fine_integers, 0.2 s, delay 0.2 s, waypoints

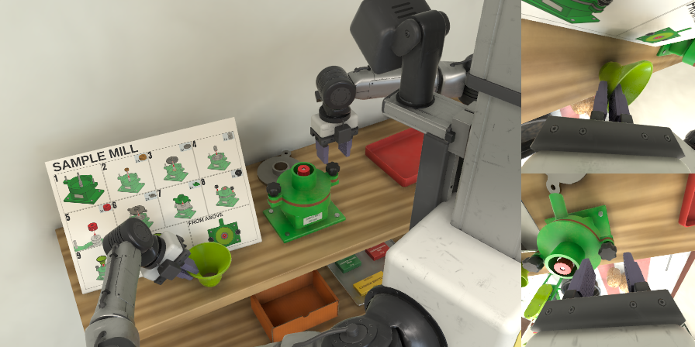R 504 -256 174, -1 0 -100, -34 -94 0, 46. L 560 150 59, -20 -58 -79, -26 -74 62, 8. Base. Camera -194 603 1026, 57 -52 -64, -70 -72 -5
50366,-25647,17362,30932,-5426,-78,4646,55996,14954,5928,24466,-4146,-1417,772,0,0,0

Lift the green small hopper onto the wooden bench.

50342,-25668,17384,30941,-5386,-69,4646,55991,14968,5918,24439,-4151,-1460,4572,5,-9,3
